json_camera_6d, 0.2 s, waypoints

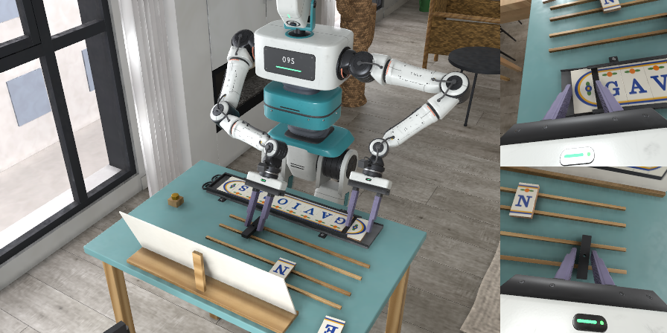R 13 192 1864, -27 96 6, -83 -27 49, 36. L 351 191 1839, -25 97 0, -85 -22 48, 60. Base. Camera 1168, -4 -85 -52
{"right": {"position": [0.013, 0.192, 1.864], "rotation": [-0.484, -0.084, -0.871, -0.831, -0.268, 0.487], "gripper": 0.036}, "left": {"position": [0.351, 0.191, 1.839], "rotation": [-0.468, -0.123, -0.875, -0.846, -0.222, 0.484], "gripper": 0.060}, "base": [0.000, 0.000, 0.000]}

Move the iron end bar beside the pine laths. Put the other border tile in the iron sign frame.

{"right": {"position": [0.011, 0.192, 1.865], "rotation": [-0.486, -0.083, -0.870, -0.831, -0.266, 0.489], "gripper": 0.036}, "left": {"position": [0.326, 0.186, 1.852], "rotation": [-0.465, -0.120, -0.877, -0.840, -0.252, 0.480], "gripper": 0.060}, "base": [0.000, -0.001, -0.002]}
